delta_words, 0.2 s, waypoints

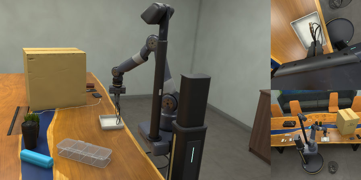R -98 569 1536, -1 100 0, 98 1 21, 6. Camera 1491, 2 29 96, 100 -6 0

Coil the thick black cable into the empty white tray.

R left 20 down 15 near 6 ccw 2 close 6
